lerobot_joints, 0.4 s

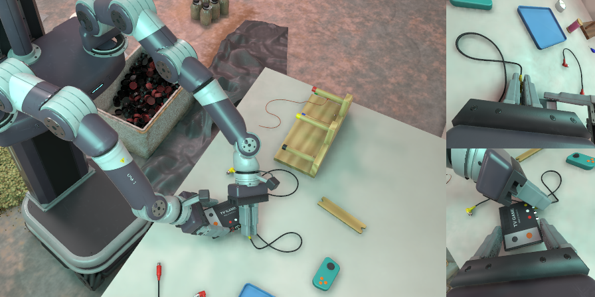R joints -10 62 12 72 -85 -35 -135, 625 38 38, 39 65 -65, 86 -51 2, 78. L joints -1 62 42 21 64 35 112, 708 67 30, 52 -52 -67, -44 -84 31, 11. Torso joints 681. Camera 973 -452 1125, -35 49 -80, 77 64 6
{"right_j1.pos": -9.8, "right_j2.pos": 61.7, "right_j3.pos": 12.1, "right_j4.pos": 72.3, "right_j5.pos": -84.7, "right_j6.pos": -35.1, "right_j7.pos": -134.5, "right_grip.pos": 83, "left_j1.pos": -0.7, "left_j2.pos": 61.7, "left_j3.pos": 41.9, "left_j4.pos": 21.1, "left_j5.pos": 64.0, "left_j6.pos": 34.8, "left_j7.pos": 112.0, "left_grip.pos": 11, "t1.pos": 680.8}

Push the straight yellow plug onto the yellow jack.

{"right_j1.pos": -10.1, "right_j2.pos": 61.3, "right_j3.pos": 12.8, "right_j4.pos": 71.9, "right_j5.pos": -80.6, "right_j6.pos": -32.8, "right_j7.pos": -135.8, "right_grip.pos": 72, "left_j1.pos": -0.7, "left_j2.pos": 61.9, "left_j3.pos": 38.3, "left_j4.pos": 24.8, "left_j5.pos": 58.3, "left_j6.pos": 35.8, "left_j7.pos": 117.3, "left_grip.pos": 0, "t1.pos": 680.8}
